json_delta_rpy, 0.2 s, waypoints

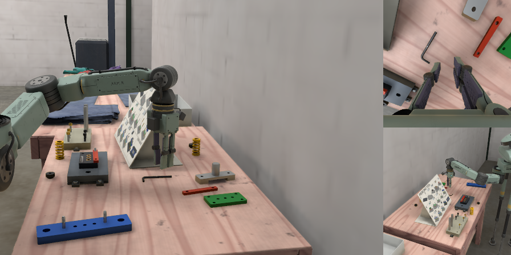R 711 24 82, 0 0 -100, 20 -98 0, 29. Base. Camera 79 -1001 497, 56 79 -25, 82 -58 4

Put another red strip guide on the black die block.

{"arm": {"position": {"x": 19.5, "y": -47.1, "z": -12.8}, "rotation": {"roll": 0.1, "pitch": -0.2, "yaw": -10.0}}, "base": {"forward": 0.1, "left": 0.1, "turn_left": 0.0}}
